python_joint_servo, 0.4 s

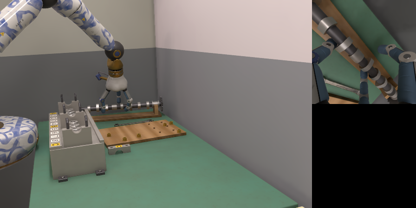R joints -21 42 4 92 24 37 -8, 544 288 55, 6 34 -94, 97 21 13, 82, tips 0 -67 146, 35 20 146, -35 20 146. Torso joints 458. Base. Camera 306 -1027 353, 29 93 -22, 95 -30 -4
arm.servo_j([-0.363, 0.740, 0.064, 1.601, 0.419, 0.651, -0.145])
arm.gripper.move(0.082)
arm.move_thumb(0.000, -0.067, 0.146)
arm.move_index(0.035, 0.020, 0.146)
arm.move_middle(-0.035, 0.020, 0.146)
torso.move(0.458)
base.move(0.000, 0.000, 0.000)

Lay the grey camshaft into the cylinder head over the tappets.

arm.gripper.move(0.077)
arm.move_index(0.029, 0.017, 0.146)
arm.move_middle(-0.035, 0.020, 0.147)
